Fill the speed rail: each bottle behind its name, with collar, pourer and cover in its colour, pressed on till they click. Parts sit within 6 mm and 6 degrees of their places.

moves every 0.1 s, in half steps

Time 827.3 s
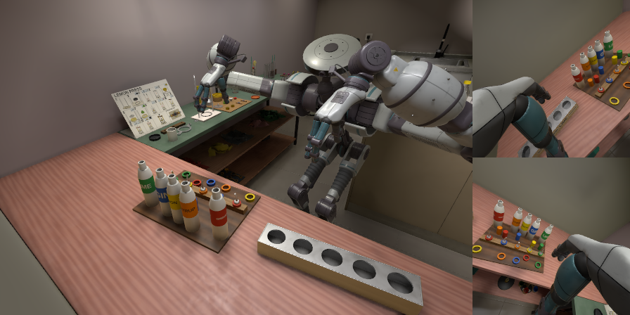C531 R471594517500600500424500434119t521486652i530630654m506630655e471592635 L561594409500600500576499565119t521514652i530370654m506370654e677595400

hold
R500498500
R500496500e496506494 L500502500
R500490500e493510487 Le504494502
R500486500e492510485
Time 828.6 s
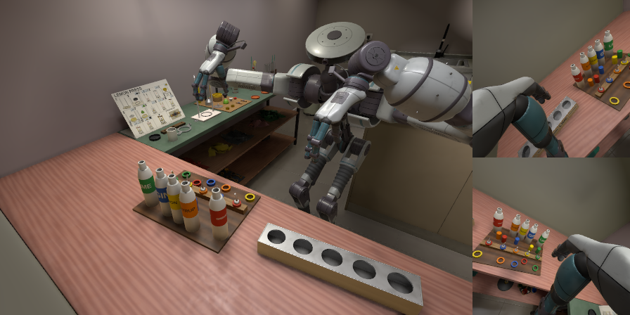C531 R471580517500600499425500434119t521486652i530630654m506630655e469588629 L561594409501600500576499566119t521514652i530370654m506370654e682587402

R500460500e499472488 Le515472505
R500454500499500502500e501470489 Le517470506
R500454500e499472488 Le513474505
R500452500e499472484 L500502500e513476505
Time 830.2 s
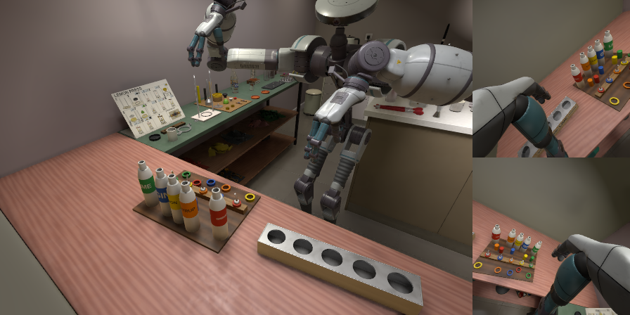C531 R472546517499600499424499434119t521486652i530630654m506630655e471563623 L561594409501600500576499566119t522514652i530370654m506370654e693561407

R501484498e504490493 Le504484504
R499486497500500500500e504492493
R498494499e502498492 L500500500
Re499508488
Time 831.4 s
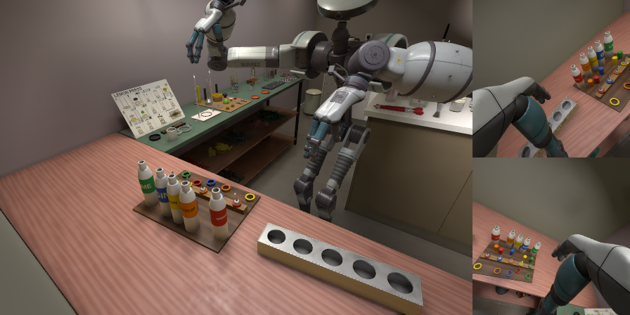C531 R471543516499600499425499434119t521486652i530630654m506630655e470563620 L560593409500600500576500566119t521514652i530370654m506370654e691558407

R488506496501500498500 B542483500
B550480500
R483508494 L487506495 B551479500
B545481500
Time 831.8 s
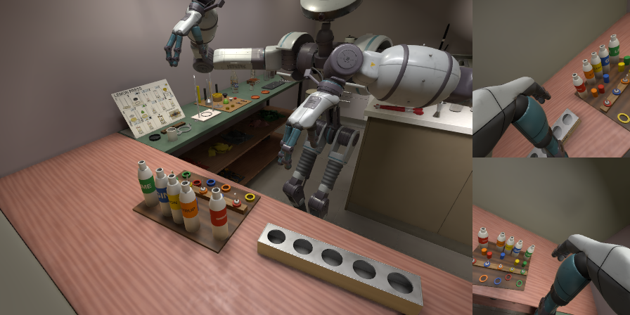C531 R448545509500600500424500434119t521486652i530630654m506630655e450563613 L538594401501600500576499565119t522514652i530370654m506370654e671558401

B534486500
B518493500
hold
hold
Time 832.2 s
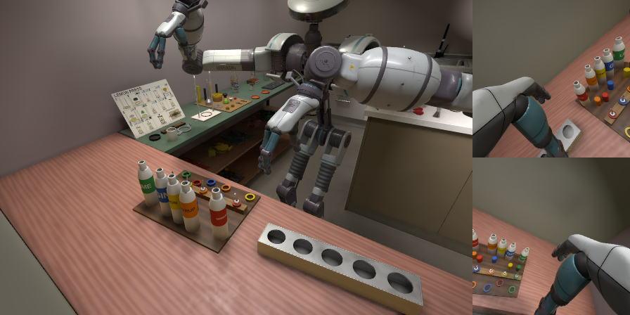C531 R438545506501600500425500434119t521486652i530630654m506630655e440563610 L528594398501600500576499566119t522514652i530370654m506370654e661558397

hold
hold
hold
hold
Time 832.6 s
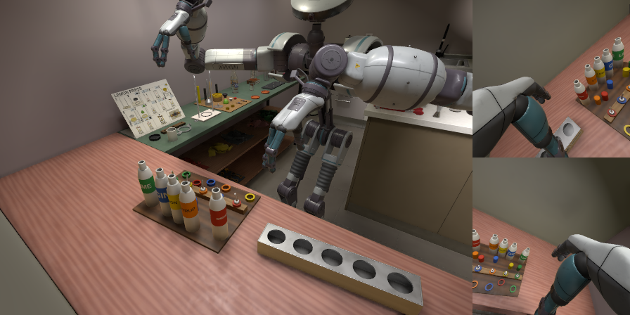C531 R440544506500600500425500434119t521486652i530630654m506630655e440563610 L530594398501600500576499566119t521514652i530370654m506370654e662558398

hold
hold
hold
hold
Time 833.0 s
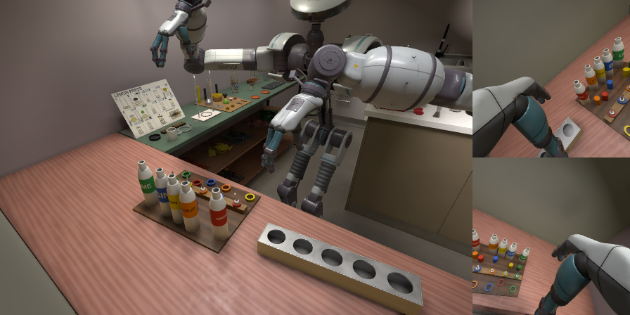C531 R440544506500600500425500434119t521486652i530630654m506630655e440563610 L530594398501600500576499566119t521514652i530370654m506370654e662558397

hold
hold
Li502500500m501500500
Li503500500m502500500
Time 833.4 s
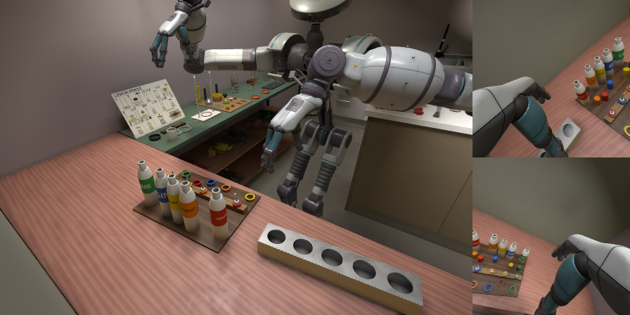C531 R439544506500600500425500434119t521486652i530630654m506630655e440563610 L529594398501600500576499566119t521514652i530370654m506370654e662558397

Li503500500m503500500
hold
hold
hold
hold
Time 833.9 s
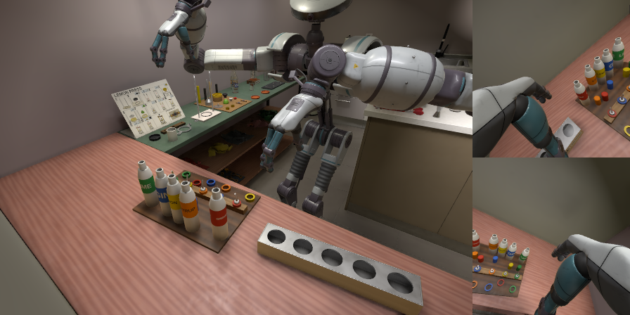C531 R440544506500600500425500434119t521486652i530630654m506630655e440563610 L529594398501600500576499566119t521514652i533371654m509370654e662558397

R501500512500492500500e504498520 L497482501t500499500i500504501m500502500
R503500526500484500500e509492545 L491466500t500495501i500508501m500505500
R504498545500478500500e515490572 L477468502500504500500t500492501i501511501m500508500
R506498555498472499500e519498574 L462486503500508500500t500490501i501511500m500510500
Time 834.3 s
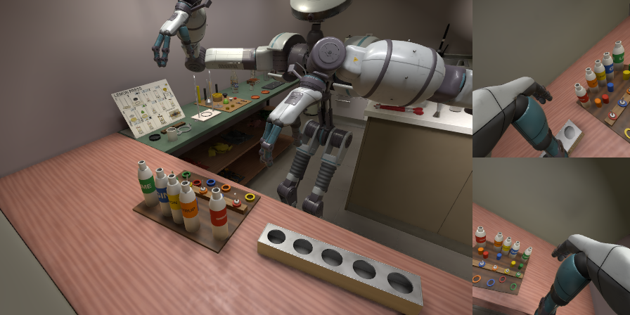C531 R440544511499600500431500427119t521486652i530630654m506630655e442561618 L527589398501600500576499565112t522509653i533379655m509375654e659557397

R504500558498466499500e521508573 L453502501500508500500t500489501i500510500m500511500
R502502557501466498500 L449514499500508500500t500489500i500510500m500511500
R505502556501466498500 L450518497500510500500t500489500i500510500m500511500
R507500557501466498500 L452520498500510500500t500489500i500511500m500511500
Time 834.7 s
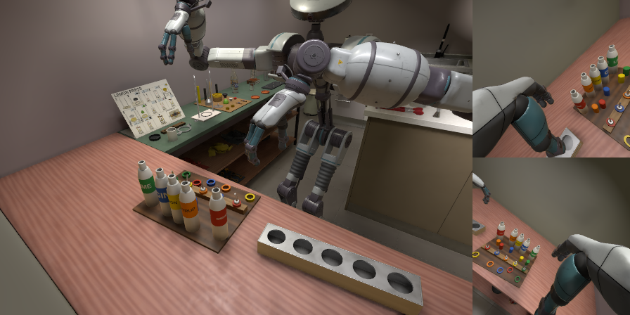C531 R441544523499600500451500413119t521486652i530630654m506630655e446563633 L517591398501600501580499559085t522495653i534392655m509388654e650557395

R506498559499466497500 L451518500499510502500t500489500i500504500m500511500
R506498559499466497500 L451516500499510502500t500496500i500504500m500505500
R504502558501466498500 L453518501500510500500t500497500m500504500
R504502554501468498500 L451518500500510500500t500501500i500501500m500501500
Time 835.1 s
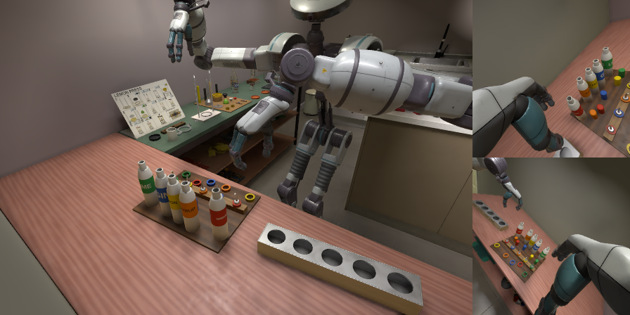C531 R442544535500600499475499403119t521486652i530630654m506630655e451565646 L507594398501600500585499553069t522487653i534398655m509397654e641559393

R503500542501474498500 L449520499500510500500t500492500i500504500m500505500
R503500530501482498500 L451518500499510502500t499500500i500501500m500501500e461502498
R501500516 L452518498499508502500t500498500i500502500m500501500
R500500504500498500500 L452516498499508502500t500502500i500499500m500499500
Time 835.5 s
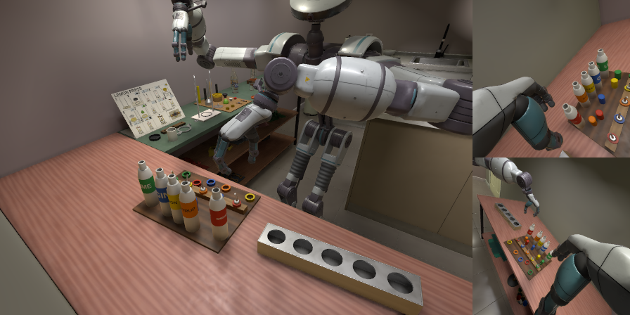C531 R443544542500600499489499401119t521486652i530630654m506630655e454565651 L496599397501600500588499547064t521485654i534400655m509400655e632560393

L451518500500510500500
L451518500500510500500
L452520498499510502500
L455524500499508502500
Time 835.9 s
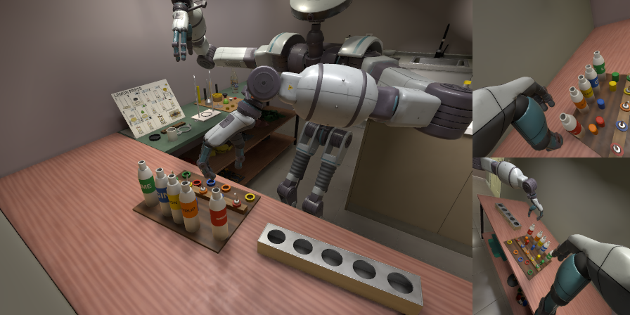C531 R443544542500600499489499401119t521486652i530630654m506630655e454565651 L485603397501600500591499541065t522485654i534400655m509400655e622562393

L464532500499506502500
L476540499e481512502
L487542498500502500500e493510501
L496534500
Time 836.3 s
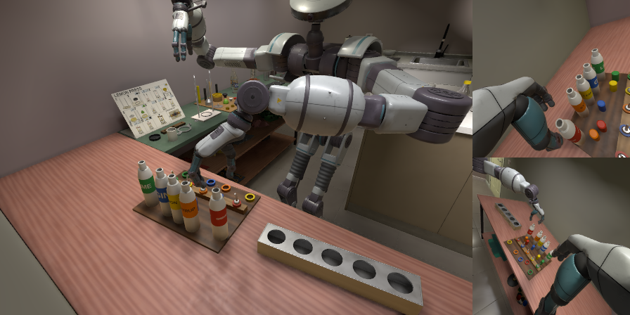C531 R443544542500600499489499401119t521486652i530630654m506630655e454565651 L480610397501600500593499538065t522485654i534400655m509400655e617565393

L499518502
L500506500
hold
L500500500
L500504500
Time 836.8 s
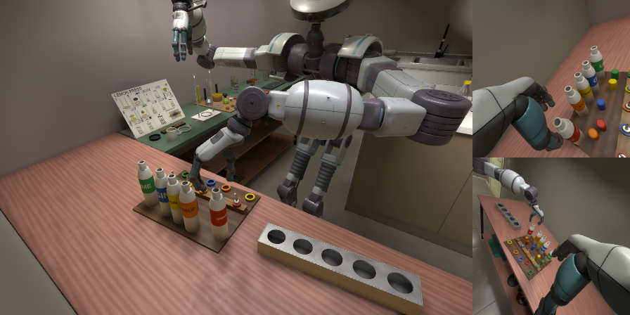C531 R443544542500600499489499401119t521486652i530630654m506630655e454565651 L480613397501600500593499537065t522485654i534400655m509400655e617566393

L498518499
L497538501
L497558501
L498572499
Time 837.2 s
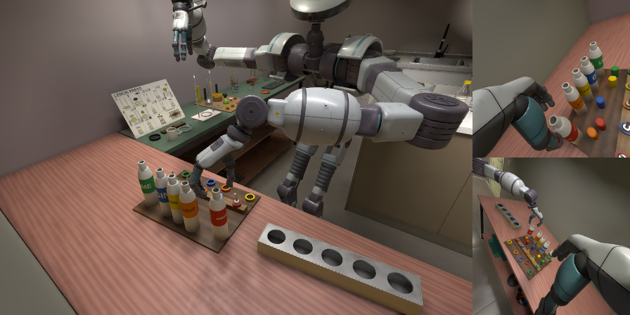C531 R443544542500600499489499401119t521486652i530630654m506630655e454565651 L479620397501600500593499537065t522485654i534400655m509400655e617570393

L498576499e504528502
L500576500e504526502
L500562500e501524503
L500548500e501520503
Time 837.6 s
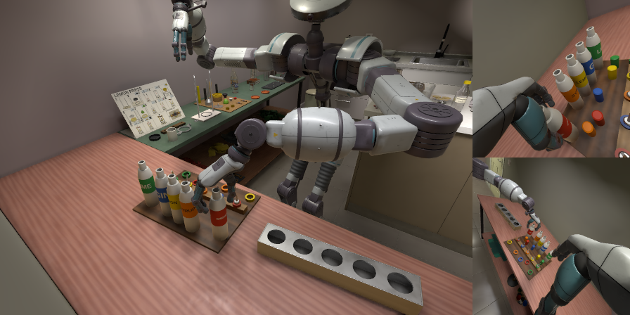C531 R443544542500600499489499401119t521486652i530630654m506630655e454565651 L479636397501600500593499537065t522485654i534400655m509400655e617576394

L500524500
L502510501
hold
hold
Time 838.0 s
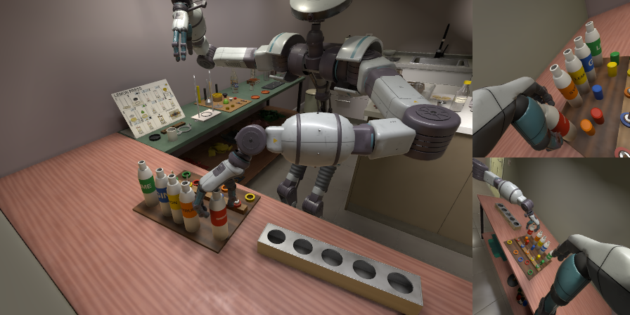C531 R443544542500600499489499401119t521486652i530630654m506630655e454565651 L479639397501600500593499537065t522485654i534400655m509400655e617577394

Lt500498500i500502500m500502500
Lt500495500i500505500m500505500
Lt500491500i500509500m500509500
Lt500489500i500511500m500510500
Lt500489500i500506500m500506500
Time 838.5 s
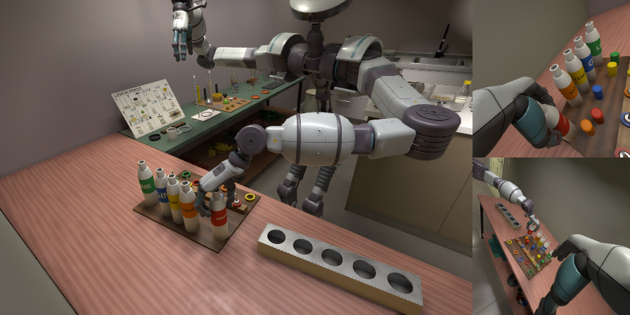C531 R443544542500600499489499401119t521486652i530630654m506630655e454565651 L479639397501600500593499537049t522478654i534408655m509408655e617577394

Lt500501500i500506500m500505500
Lt500494499i499505499m500503499
Lt502478495i499512497m500511496
Lt503462489i498517495m500516494
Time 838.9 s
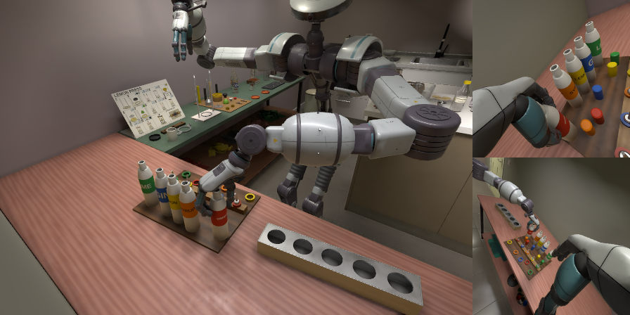C531 R443544542500600499489499401119t521486652i530630654m506630655e454565651 L479639397501600500593499537045t521477654i534411655m509411654e617577394

Lt504459487i498519495m499517494
L500496500t504458487i498522495m499519494
L500480500t504459487m499520493
L503462499t504460487
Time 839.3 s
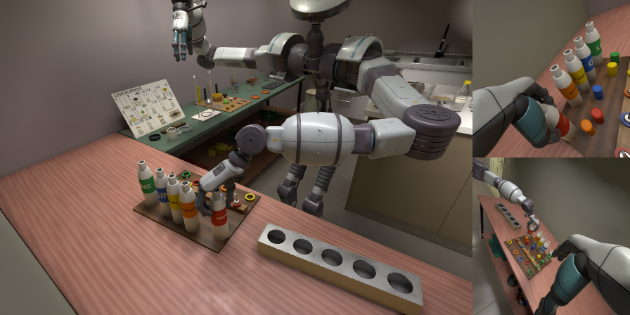C531 R443544542500600499489499401119t521486652i530630654m506630655e454565651 L479638397501600500593499537043t522475653i535411655m508411654e617576394

L510446498t503464489i497520495m500518494
L521442495t503468491i497517495m500516495
L538450488500502500500t502472493i498516496m500514496
L556466481500504500500t502474494i498515497m500513497e559478494
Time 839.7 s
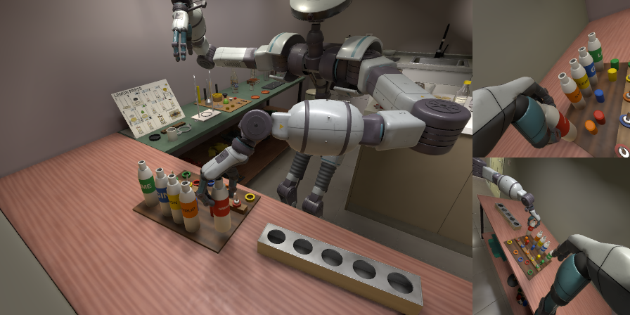C531 R442544542500600499489499401119t521486652i530630654m506630655e454565651 L483626395501600500593499537043t522475653i534411655m509411654e622572393

L578476474500506500500t502475494i498514497m500512496e581480496
L590472472500508500500t502476494e592484499
L596468470502508501500t502476495i498513497m499512496e598484505
L596472470503506499500t502475494i498514496e597484508
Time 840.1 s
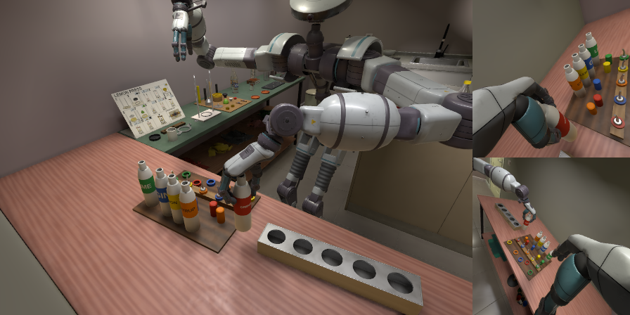C531 R443544542500600499489499401119t521486652i530630654m506630655e454565651 L499622391500600499594500533044t522475653i534411655m509411654e641569393

L591472470501506498500t503470493i498516496m499514496e590484512
L586476472501506498500t503468492i498517496m500515495e582488515
L571482475501506498500t503466491i498518496m500516495e567490514
L554496482
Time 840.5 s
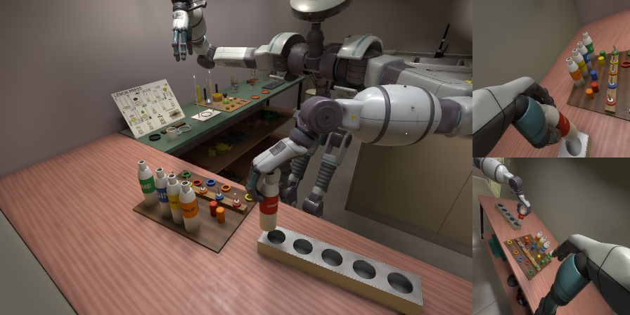C531 R443544542500600499489499401119t521486652i530630654m506630655e454565652 L519616385500600500596500528043t522475653i534412655m509411654e658566397

L535518488501502498500
L519534494t503467491
L508538497
L503528499t503468492i498516496m499515495
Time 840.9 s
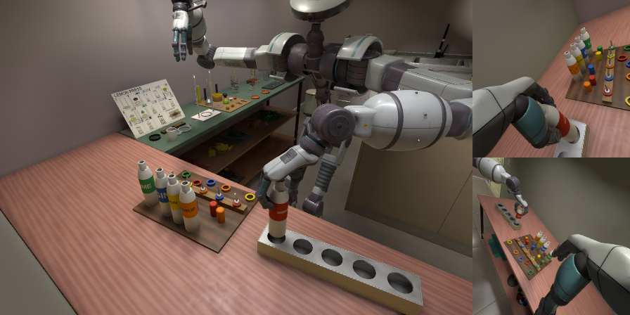C531 R443544542500600499489499401119t521486652i530630654m506630655e454565652 L525622383501600500596499527043t522476653i534412655m509411654e663567398

L500514500
Lt503469492m499514495
hold
Lt503471493i498515496m500513496
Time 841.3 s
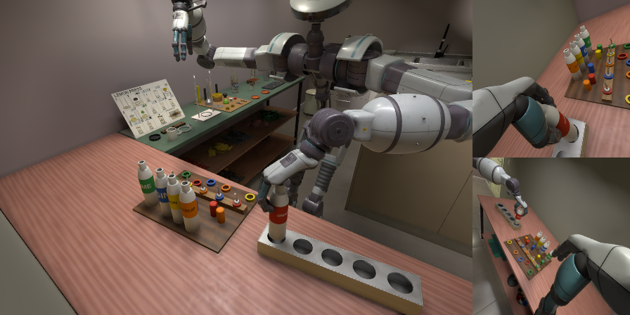C531 R443544542500600499489499401119t521486652i530630654m506630655e454565651 L525623383501600500596499527043t522476653i534412655m508411654e663568398

L500500500
L498504499t503470493
L497508501
L497516501
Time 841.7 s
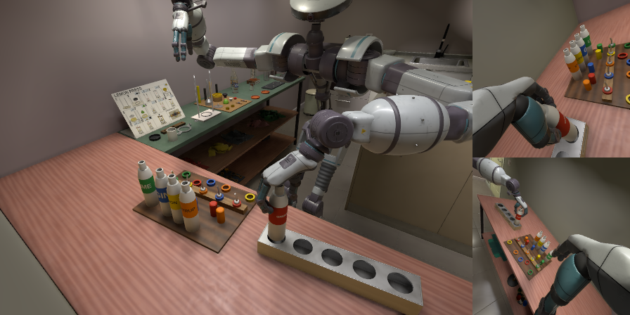C531 R443544542500600499489499401119t521486652i530630654m506630655e454565651 L524625383501600500596499527044t522476653i534412655m509411654e663568398

L500526500
L500542500
L500552500
L500556500499500502500e502510501
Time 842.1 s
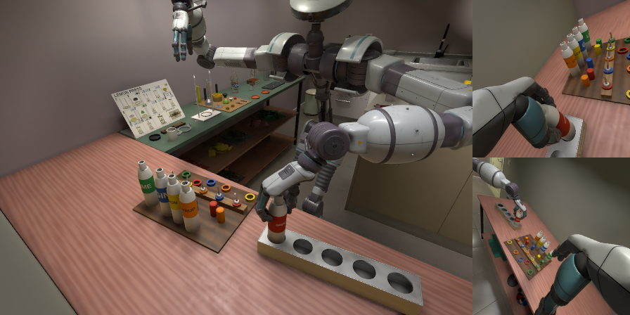C531 R443544542500600499489499401119t521486652i530630654m506630655e454565651 L524634383501600500596499527044t522476653i534412655m509411654e662571398

L500550500
L500528500
L500508500
Lt503469492i497516496m500514495
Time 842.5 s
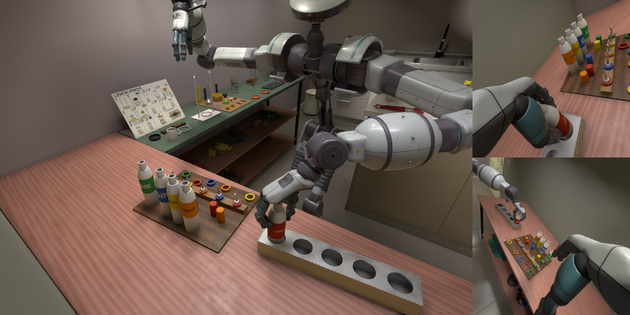C531 R443544542500600499489499401119t521486652i530630654m506630655e454565651 L524639383501600500596500527044t522476653i534412655m509411654e662572398

hold
L500502500t502476495i498512498m500511497
Lt501492499i500504499m500504499
Lt500501500i501500500m500499500
Li500499500
Lt500501500m500499500
Li500499500m500499500
Lt500502500i500497500m500497500
Lt500505500i500492500m500493500
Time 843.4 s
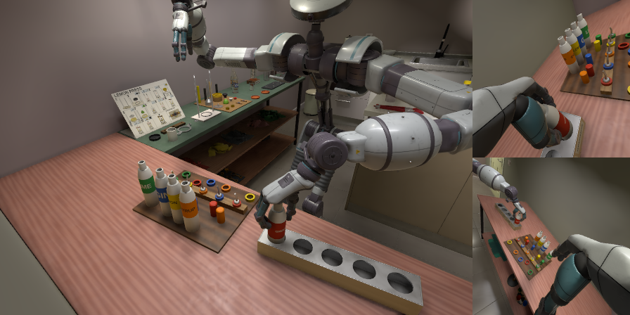C531 R443544542500600499489499401119t521486652i530630654m506630655e454565651 L524640383501600500596499527049t522479653i534409655m509409654e662572398

Lt500509500i500490500m500491500
L500500500t500506500
Lt500503500i499496500m500496500
hold
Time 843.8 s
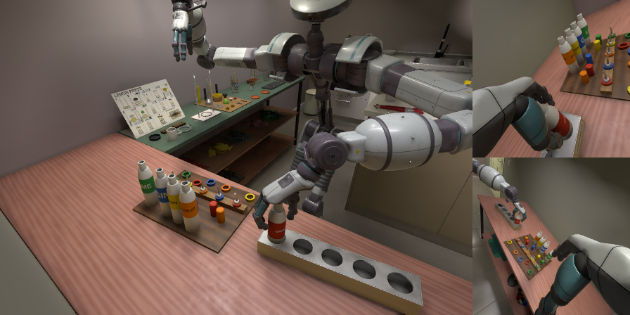C531 R443544542500600499489499401119t521486652i530630654m506630655e454565651 L524640383501600500596500527066t522486653i534399655m509400655e662572398

L500496500t500499500
L500476500
L500450500
L500422500
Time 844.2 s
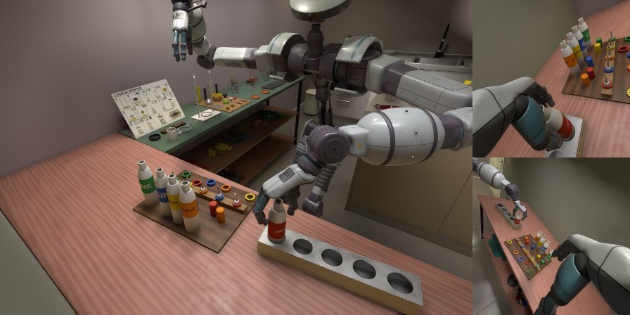C531 R443544542500600499489499401119t521486652i530630654m506630655e454565651 L524635383501600500596500527065t522485653i533399655m509399655e663571398

L500402500
L496398503e495468497
L488406505
L464432513501496498500
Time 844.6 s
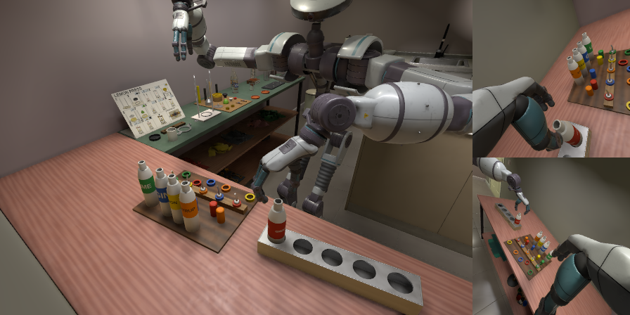C531 R443544542500600499489499401119t521486652i530630654m506630655e454565652 L523612384500600500596500528065t522485653i533399655m509399655e662565398

L437460522501492498500
L413480530500488500500
L400490535500484500500e401494484
L396494537500482500500e393492486
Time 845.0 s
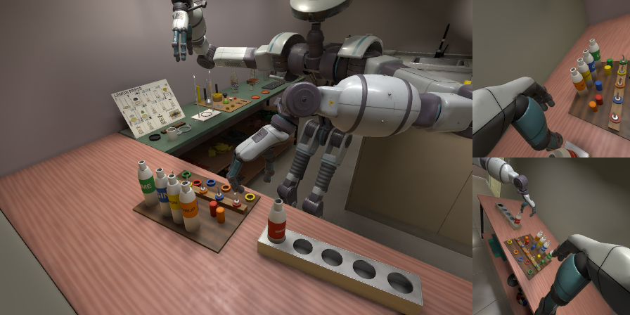C531 R443544542500600500489500401119t521486652i530630654m506630655e454565652 L504608390501600501593499537065t522485653i533399655m509399655e645564394

L395492539497482501500e390494492
L395494539497484501500e385498498
L396492537499484502500e388496504
L396494537500484500500e385494509
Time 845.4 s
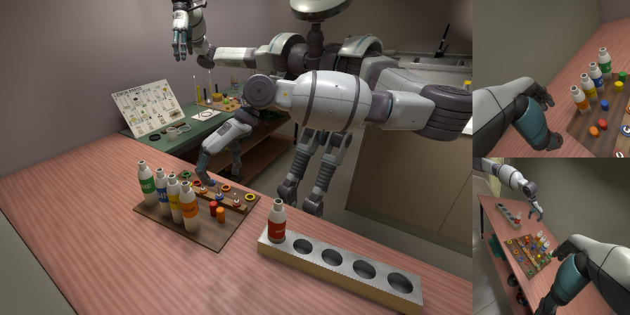C531 R443544542500600500489500401119t521486652i530630654m506630655e454565651 L482607397501600501588499548065t522485653i533399655m509399655e621563393

L395494539500484500500e385494516
L395496539499484502500e386494521
L399498536497484501500
L418514530497486501500
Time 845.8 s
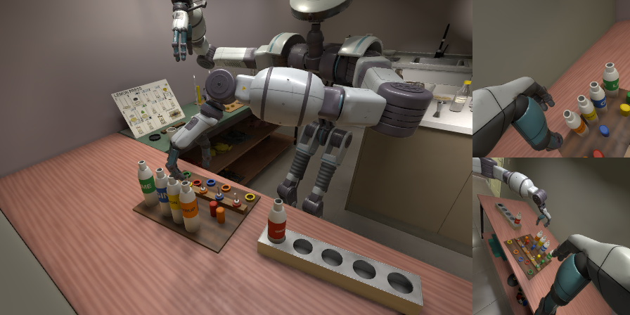C531 R443544542500600500489500401119t521486652i530630654m506630655e454565651 L460606405501600501581498558065t522485653i533399655m509399655e597562397

L440530521499490502500
L469538509499496502500
L490536502
L500520500
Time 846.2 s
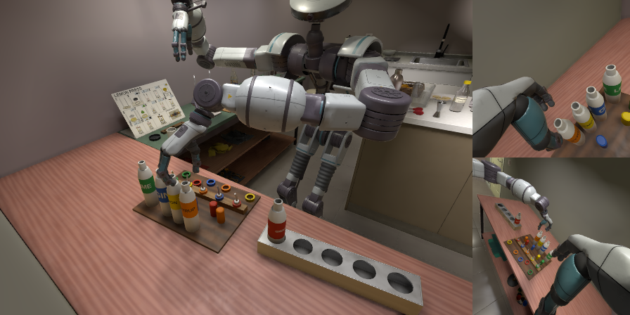C531 R443544542500600499489499401119t521486652i530630654m506630655e454565651 L454613406501600500580499561065t522485653i533399655m509399655e588565400

L502508501
hold
hold
L499518502e500502500
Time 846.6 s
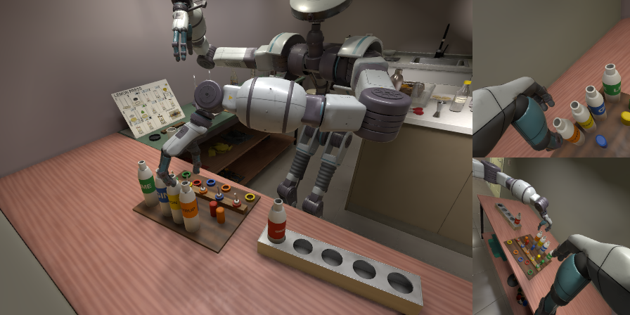C531 R443544542500600499489499401119t521486652i530630654m506630655e454565651 L454614407501600500580499560065t522485653i533399655m509399655e588566400

L497538501e500512500
L497560501e499524502
L500572500
L500574500
